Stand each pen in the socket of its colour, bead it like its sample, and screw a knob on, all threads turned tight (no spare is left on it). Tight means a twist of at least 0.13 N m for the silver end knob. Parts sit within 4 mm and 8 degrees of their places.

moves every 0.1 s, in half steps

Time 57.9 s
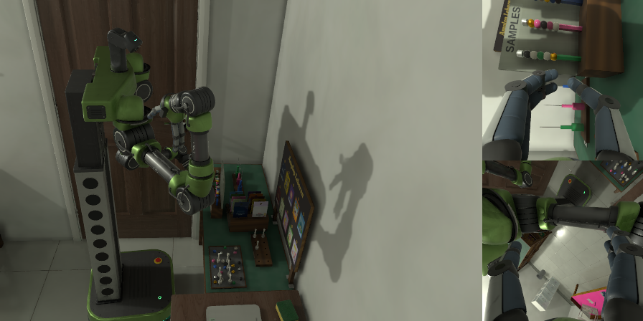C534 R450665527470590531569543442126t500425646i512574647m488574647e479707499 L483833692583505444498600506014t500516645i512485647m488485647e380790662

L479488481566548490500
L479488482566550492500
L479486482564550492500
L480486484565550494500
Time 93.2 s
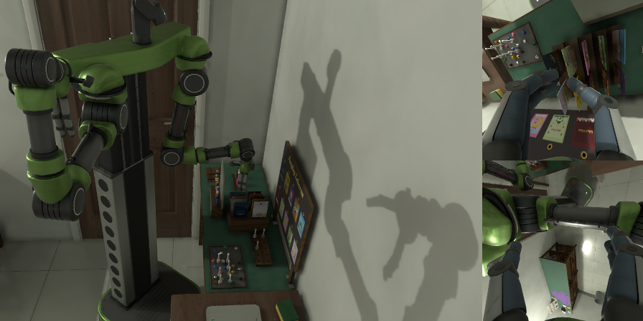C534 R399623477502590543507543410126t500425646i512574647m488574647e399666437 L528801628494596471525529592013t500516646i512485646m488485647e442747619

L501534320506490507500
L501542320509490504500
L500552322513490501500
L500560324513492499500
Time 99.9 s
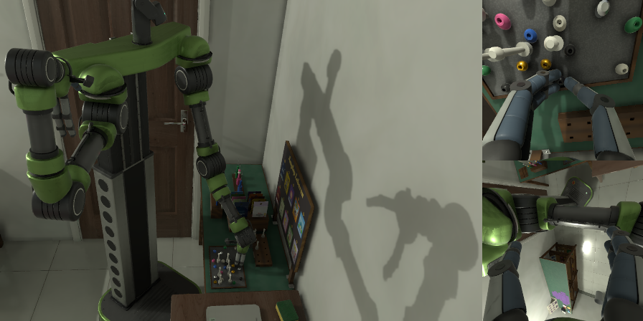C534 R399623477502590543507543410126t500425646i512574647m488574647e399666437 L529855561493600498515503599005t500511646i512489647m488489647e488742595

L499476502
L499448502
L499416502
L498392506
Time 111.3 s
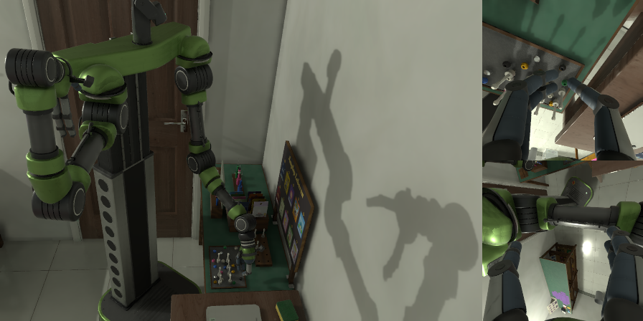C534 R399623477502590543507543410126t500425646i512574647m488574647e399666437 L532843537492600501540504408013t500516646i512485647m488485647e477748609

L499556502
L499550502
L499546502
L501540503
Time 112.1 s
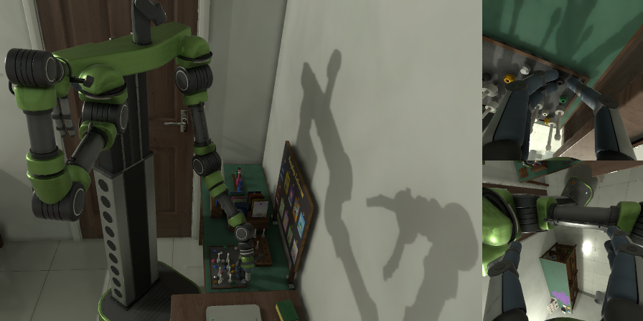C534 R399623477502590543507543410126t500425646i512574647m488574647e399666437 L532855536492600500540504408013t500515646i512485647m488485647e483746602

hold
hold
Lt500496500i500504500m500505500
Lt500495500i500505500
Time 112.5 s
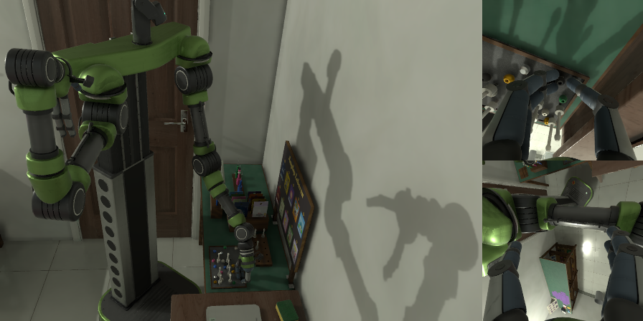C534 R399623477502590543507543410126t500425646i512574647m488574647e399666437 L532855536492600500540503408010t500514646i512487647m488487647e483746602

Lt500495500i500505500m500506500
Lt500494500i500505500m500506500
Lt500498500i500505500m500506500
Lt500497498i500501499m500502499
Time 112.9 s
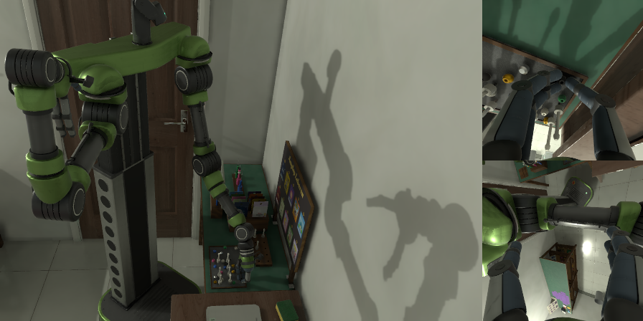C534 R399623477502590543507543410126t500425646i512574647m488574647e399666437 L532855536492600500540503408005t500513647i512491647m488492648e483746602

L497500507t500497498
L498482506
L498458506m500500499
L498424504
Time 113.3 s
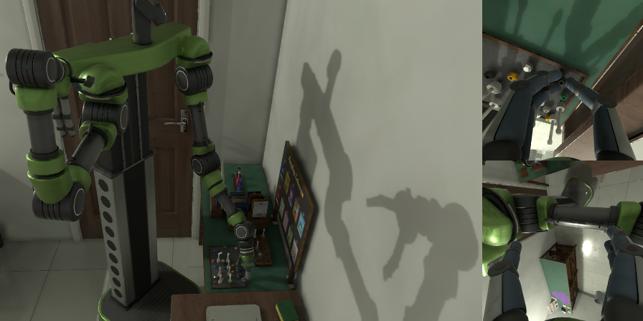C534 R400623477502590543507543410126t500425646i512574647m488574647e399666437 L532852537492600500540504408005t500512646i512490646m488491647e481746604

L498398504500502500500
L497382507501506498500
L496382515503516497500
L491408531508536492500
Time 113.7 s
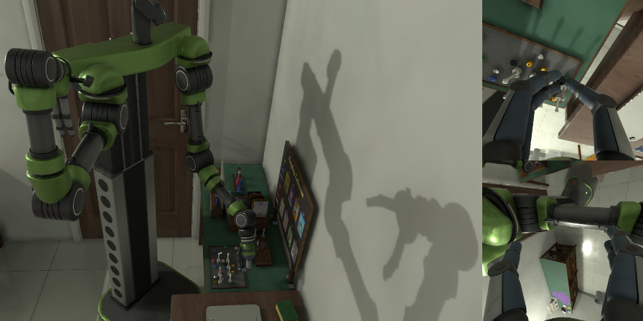C534 R399623478502590543507543410126t500425646i512574647m488574647e399666437 L531834538493600501535504406005t500512646i512489646m488490647e474749612

L488438547514556488500
L487462562517570486500
L486472572518576484500
L488476584518578484500
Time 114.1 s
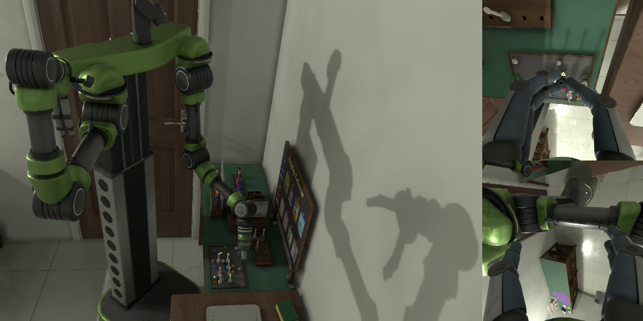C534 R399623477502590543507543410126t500425646i512574647m488574647e399666437 L530828547504599511500511401005t500512646i512489646m488490647e469749617

L489476591516578483500
L495474598517580481500
L500472607519580482500
L506468613519578482500
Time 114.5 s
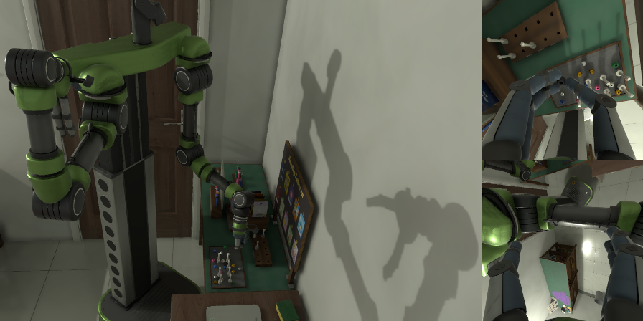C534 R399623477502590543507543410126t500425646i512574647m488574647e399666437 L529824560518597515465520408005t500512646i512489646m488490647e462750624

L510464619519578480500
L514458624519578480500
L518454630519578480500
L525448635519578482500
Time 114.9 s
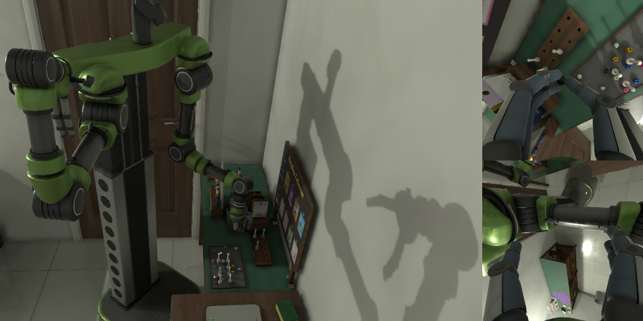C534 R399623477502590543507543410126t500425646i512574647m488574647e399666437 L532817582536593512431535437005t500512646i512489646m488490647e452749630

L527444640518580484500
L528440643516580483500i500502499m500503499
L525440644515580485500
L522442647513580484500
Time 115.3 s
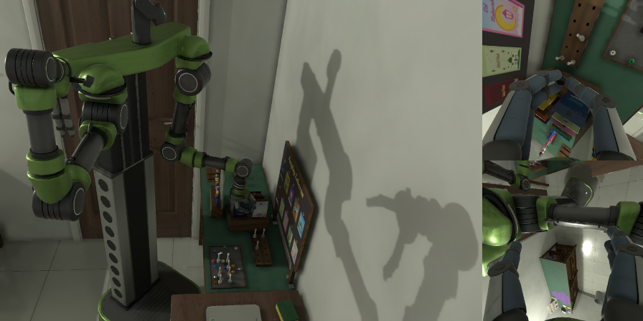C534 R399623477502590543507543410126t500425646i512574647m488574647e399666437 L537807603547588500415546475005t500512646i512490646m488491647e443747628

L518444645513580486500
L513450643512580488500
L507458640512580488500
L501468633512580488500
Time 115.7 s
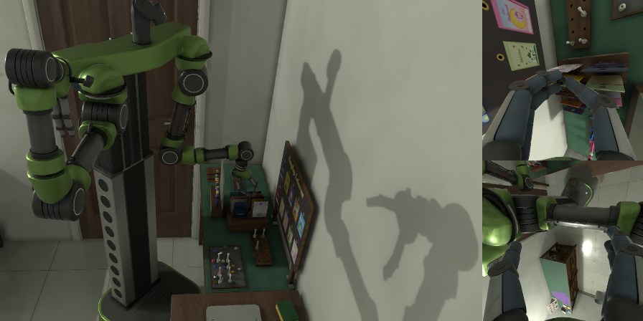C534 R399623477502590543507543410126t500425646i512574647m488574647e399666437 L539800624550585483416553515005t500512646i512490646m488491647e440747620

L493476628514580488500
L486484623516580489500
L482490618517580490500
L480500613521580492500
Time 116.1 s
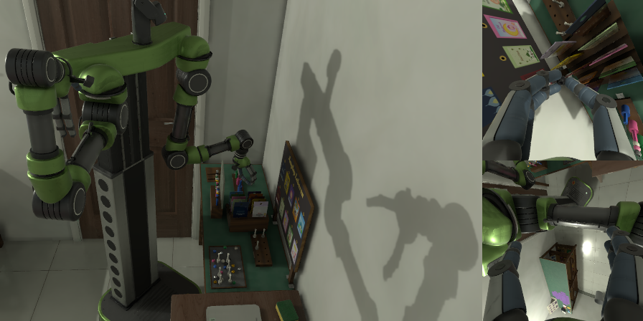C534 R399623477502590543507543410126t500425646i512574647m488574647e399666437 L537797642544583467435555552005t500512646i512490646m488491647e446748614

L477508610525580493500
L477516605526580496500
L475518604529580497500
L476520601531578498500
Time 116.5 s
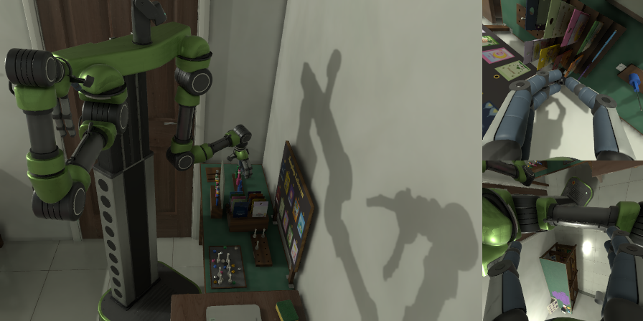C534 R399623477502590543507543410126t500425646i512574647m488574647e399666437 L533799658531587462466548581005t500512646i512490646m488491647e452749614

L479522600533576499500
L485524596537574501500
L490526594540574502500
L494528591544572504500
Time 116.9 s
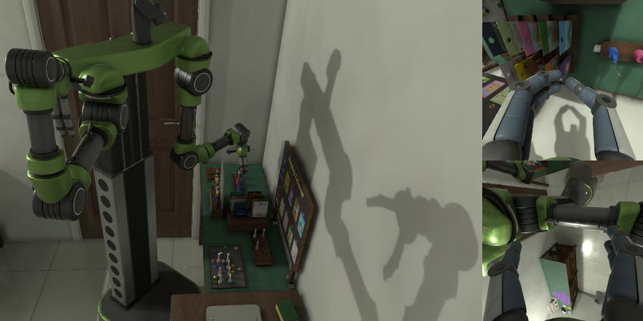C534 R399623477502590543507543410126t500425646i512574647m488574647e399666437 L530803673517594470502530595005t500512646i512490646m488491647e456749615

L494528589543570506500
L495528587543568506500
L496528585540564504500
L496534575532550503500
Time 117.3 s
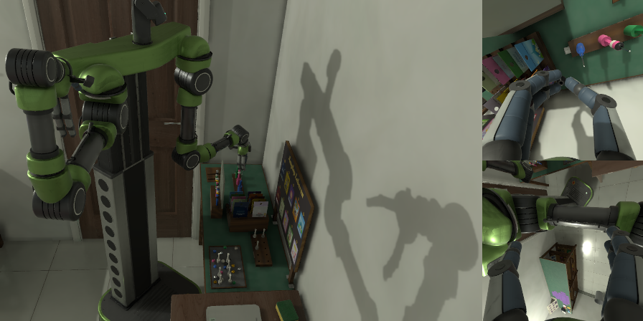C534 R399623477502590543507543410126t500425646i512574647m488574647e399666437 L529808686506599487537510592005t500512646i512490646m488491647e458749617

L497538562522532501500
L497530542
hold
L498506510502502501500
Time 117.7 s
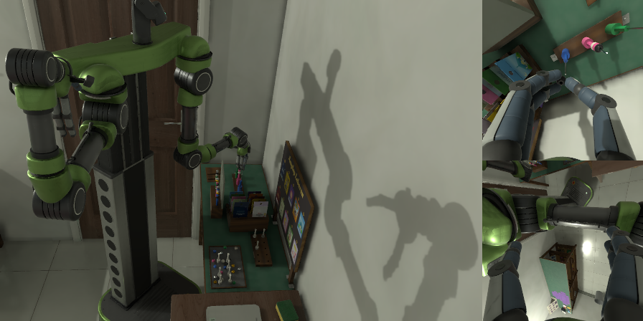C534 R399623478502590543507543410126t500425646i512574647m488574647e399666437 L529812693505600494546503589005t500512646i512490646m488491647e460749618

L498504504
hold
hold
L503506508
L506514511
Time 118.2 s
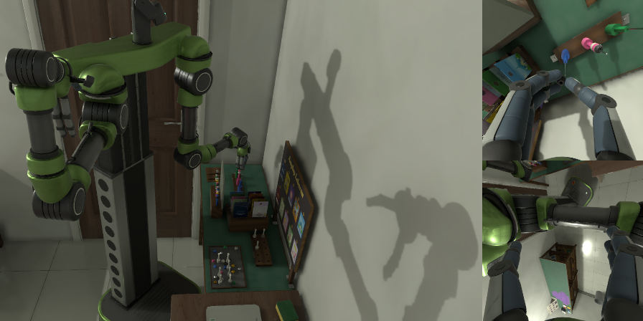C534 R399623477502590543507543410126t500425646i512574647m488574647e399666437 L529812693504600494546504589005t500512646i512490646m488491647e460749618

L508516512
L505516509
L502514505
L499514502
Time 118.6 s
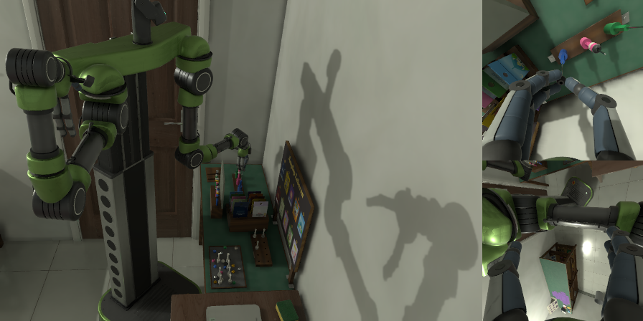C534 R399623478502590543507543410126t500425646i512574647m488574647e399666437 L530815694504600494546504589005t500512646i512490646m488491647e462750620

L499516502
L499518502
L499530502
L498544504
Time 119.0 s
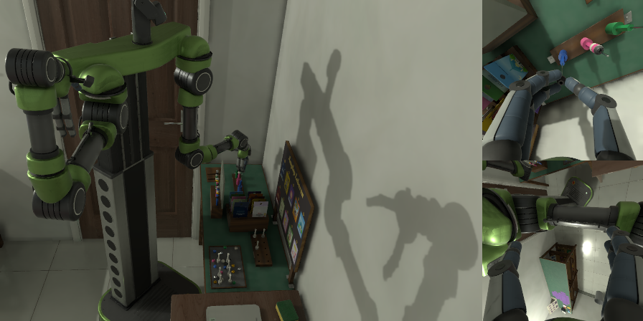C534 R399623477502590543507543410126t500425646i512574647m488574647e399666437 L530818694504600494546504589005t500512646i512490646m488491647e462750620

L497560503
L496568505
L497570503
L497562503
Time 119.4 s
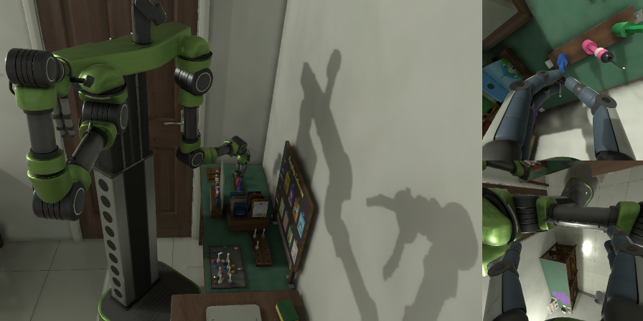C534 R399623478502590543507543410126t500425646i512574647m488574647e399666437 L530827695504600493546504589005t500512646i512490646m488491647e463750621

L497544503
hold
hold
hold
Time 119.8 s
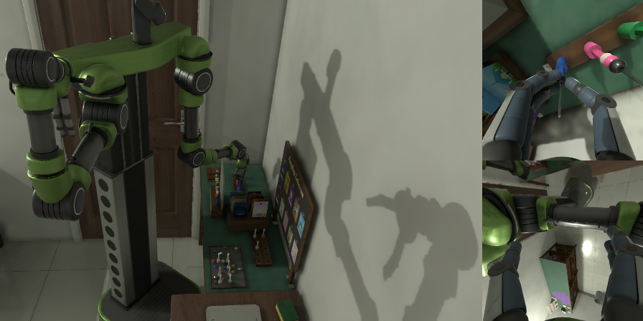C534 R399623478502590543507543410126t500425646i512574647m488574647e399666437 L529833695504600494546504589005t500512646i512490646m488491647e464750622

hold
Lt500499500i500501500
Lm500501500
Lt500501500i500499500m500499500
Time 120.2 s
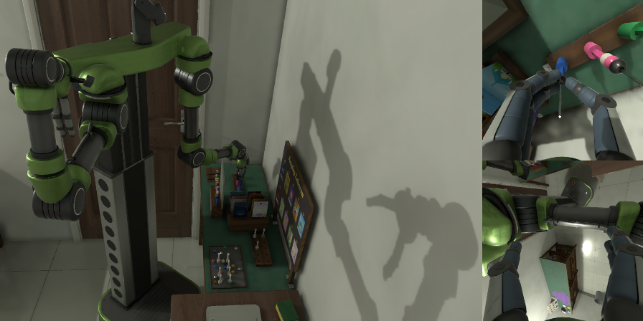C534 R399623477502590543507543410126t500425646i512574647m488574647e399666437 L529833695504600494546504589005t500513646i512490646m488491647e464750622

Lt500502500i500498500m500497500
Lt500503500i500497500m500497500
Li500497500m500497500
Li500498500m500497500
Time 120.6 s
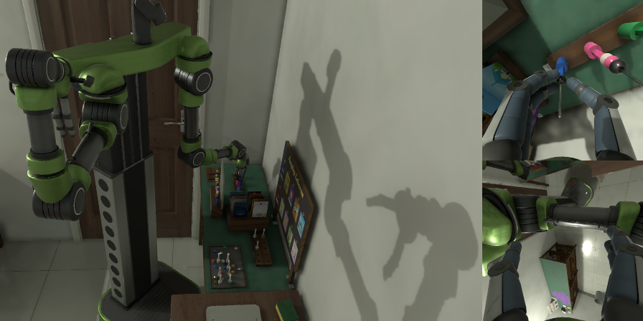C534 R399623478502590543507543410126t500425646i512574647m488574647e399666437 L529833695504600494546504589012t500516646i512486646m488487647e464750622

hold
L499496502
L499480502
L499454502
L499414502
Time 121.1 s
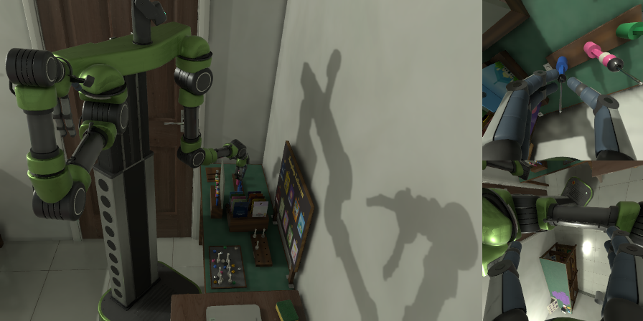C534 R399623478502590543507543410126t500425646i512574647m488574647e399666437 L529830695504600494546504589013t500516646i512486646m488486647e464750622

L500382496500502500500
L498378458502508510500
L498392414503518519500
L497420370504526530500
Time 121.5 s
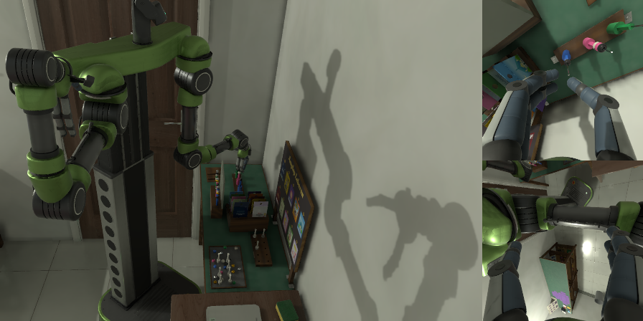C534 R399623478502590543507543410126t500425646i512574647m488574647e399666437 L529813690501600495549504587013t500516646i512486646m488486647e459749617

L495442345505530535500
L488458331507530535500
L478464327505528533500
L469468328505526528500
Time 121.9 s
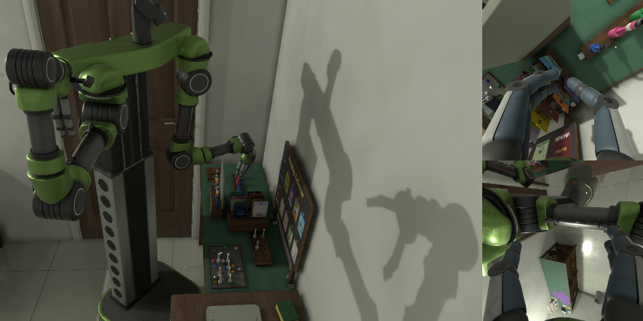C534 R399623477502590543507543410126t500425646i512574647m488574647e399666437 L528804665482598500561511579013t500516646i512486646m488486647e449748615

L462474329502526525500
L456482329499526522500
L452490329497526518500
L447504329494528515500
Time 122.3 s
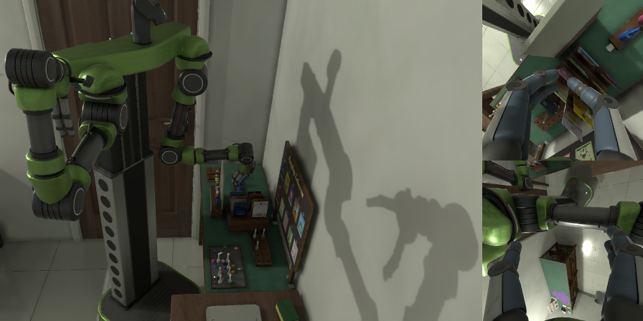C534 R399623477502590543507543410126t500425646i512574647m488574647e399666437 L522800637471595505570518569013t500516646i512486646m488486647e440746622

L446518331491530511500
L447538334487534505500
L452554338485538500500
L462570340482542492500
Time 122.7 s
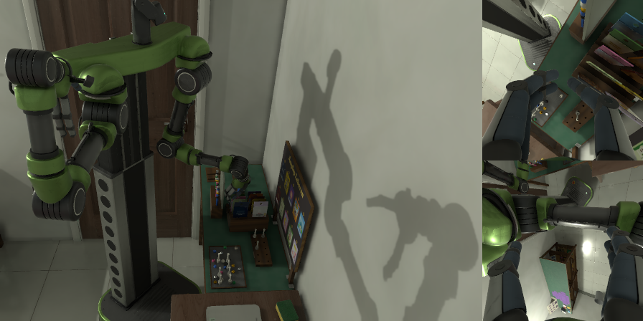C534 R399623477502590543507543410126t500425646i512574647m488574647e399666437 L514804611468595507580523555013t500516646i512486646m488486647e439746634

L469580343480544487500
L474586343480544481500
L477586342480544476500
L471580340482540471500
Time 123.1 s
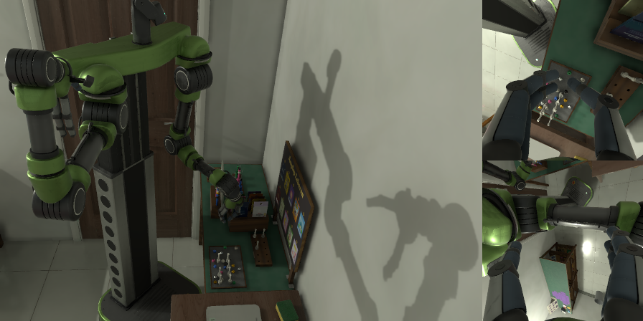C534 R399623477502590543507543410126t500425646i512574647m488574647e399666437 L510817587478597505593519533013t500516646i512486646m488486647e447746640

L463572338485534470500
L452562342486526468500
L449558354487518468500
L458560395491510476500
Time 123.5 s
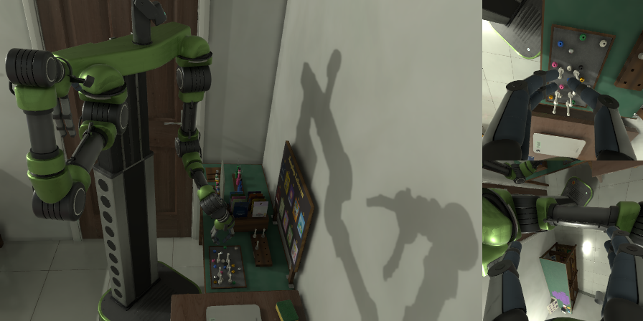C534 R399623477502590543507543410126t500425646i512574647m488574647e399666437 L504827562496600501599504517013t500516646i512486646m488486647e459748636

L471560435
L486544472496502494500
hold
hold
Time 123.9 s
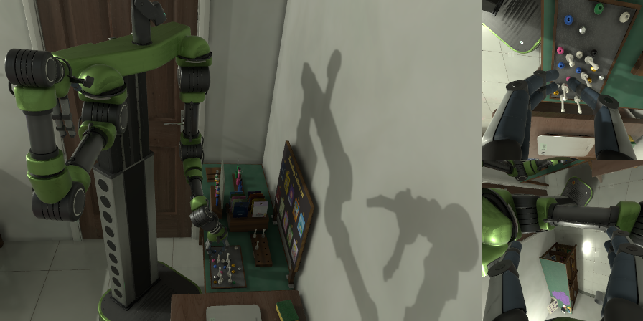C534 R399623477502590543507543410126t500425646i512574647m488574647e399666437 L501835553502600499599498514013t500516646i512486646m488486647e462749630

hold
hold
hold
L502502501500498500500
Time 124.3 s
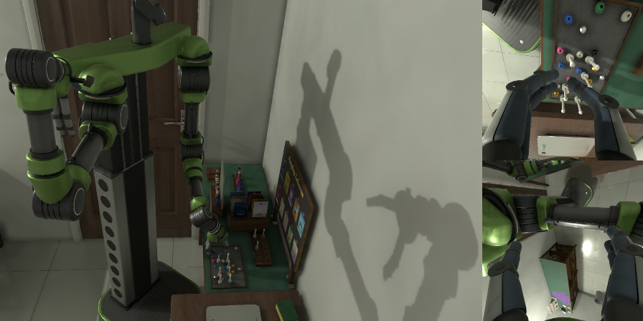C534 R399623477502590543507543410126t500425646i512574647m488574647e399666437 L501835553502600499599498514013t500516646i512486646m488486647e462749630

L502504501502496501500
L503512499502494501500
L503520499502492501500
L503536499502494501500
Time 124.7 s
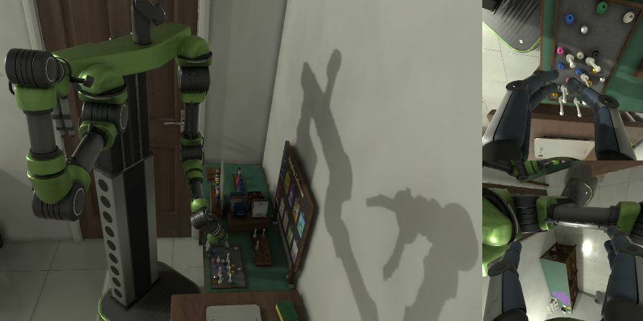C534 R399623477502590543507543410126t500425646i512574647m488574647e399666437 L502837553502600500598498518013t500516646i512486646m488486647e463749628

L502548501
L501556503
L499552502
L499536502
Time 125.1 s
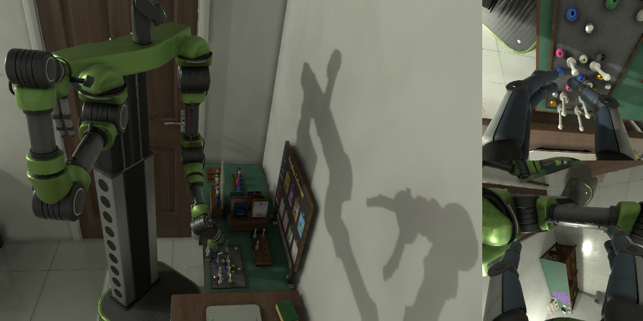C534 R399623477502590543507543410126t500425646i512574647m488574647e399666437 L502846553501600500598499519013t500516646i512486646m488486647e464750624

L498520504
hold
hold
hold
L500506500
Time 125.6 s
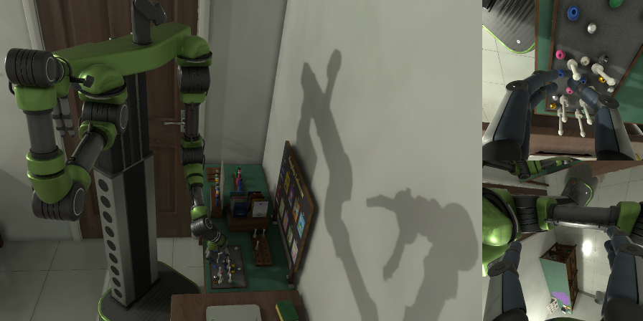C534 R399623477502590543507543410126t500425646i512574647m488574647e399666437 L502847553501600500598499519013t500516646i512486646m488486647e464750623

L500512500
L501518498
L502522501
L501524503
